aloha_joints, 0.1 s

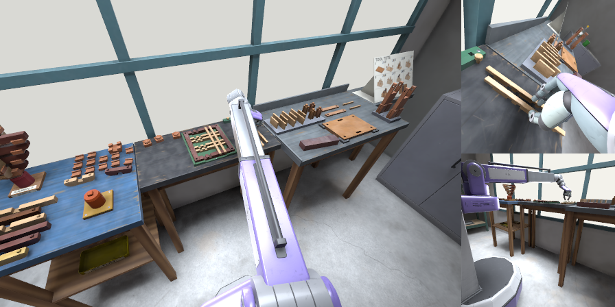R joints 17 95 274 -36 -86 76, 778 -330 872, 0 0 -100, -5 -100 0, 18, tips 15 31 122, 24 64 123, 7 64 123, -8 31 78, -18 32 70. Torso joints 502. Base. Camera 32 137 1487, 67 -30 -68, -41 -91 0
[0.294, 1.666, 0.274, -0.628, -1.503, 1.321, 0.19, 0.015, 0.031, 0.122, 0.024, 0.064, 0.123, 0.007, 0.064, 0.123, -0.008, 0.031, 0.078, -0.018, 0.032, 0.070, 0.502, 0.000, 0.000, 0.000]

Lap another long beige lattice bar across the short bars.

[0.296, 1.654, 0.271, -0.628, -1.493, 1.326, 0.19, 0.015, 0.031, 0.122, 0.024, 0.064, 0.123, 0.007, 0.063, 0.123, -0.008, 0.032, 0.078, -0.018, 0.032, 0.071, 0.502, 0.000, 0.000, 0.000]
